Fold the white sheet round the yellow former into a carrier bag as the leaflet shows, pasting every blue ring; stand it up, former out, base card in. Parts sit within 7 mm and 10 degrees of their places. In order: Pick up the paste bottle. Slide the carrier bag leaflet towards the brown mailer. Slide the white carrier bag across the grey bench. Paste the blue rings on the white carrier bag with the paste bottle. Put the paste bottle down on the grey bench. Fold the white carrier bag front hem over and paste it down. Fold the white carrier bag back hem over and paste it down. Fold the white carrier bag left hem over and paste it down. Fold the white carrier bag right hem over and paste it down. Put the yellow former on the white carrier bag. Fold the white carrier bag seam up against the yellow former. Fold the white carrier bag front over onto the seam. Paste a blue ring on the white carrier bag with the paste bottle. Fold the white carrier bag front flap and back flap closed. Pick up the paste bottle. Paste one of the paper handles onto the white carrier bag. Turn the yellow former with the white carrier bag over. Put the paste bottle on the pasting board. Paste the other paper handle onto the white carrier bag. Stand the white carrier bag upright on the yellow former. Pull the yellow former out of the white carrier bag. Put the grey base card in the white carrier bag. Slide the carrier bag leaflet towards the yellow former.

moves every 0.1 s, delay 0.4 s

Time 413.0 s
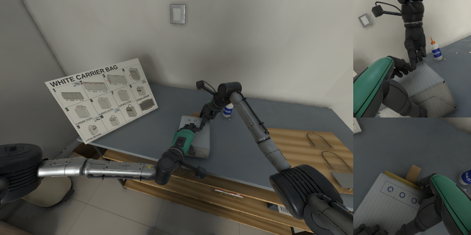C543 R529615367464588470514537592073t515487622i515606624m506544574r491540566l479539559e571584281 L520615339543576548482559422086t515504625i521404626m504403625r487403622l472403606e413569285 E500534

Rt504500500
Rt502500500
hold
Rt502500500i501491503
Rt500501500 Lt499487501
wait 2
Rt503500500
Rt499501500i500490503
Rt503500500 Lt500487502i499500500
Rt499501500
Rt503500501 Lt500486502
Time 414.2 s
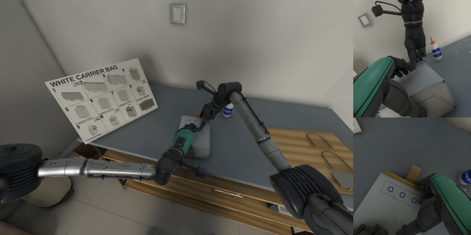C543 R529615367464588469514537592072t515488622i515606624m506544574r491540566l479539559e571584281 L520615339543576548482559421086t515504624i521403625m504403625r487403622l472403606e413569285 E500534

Rt501500501 Li501500500
Rt497500501 L500499503501500500500
Rt501500500
hold
Rt502500500 Lt499487501
hold
Ri500489503
hold
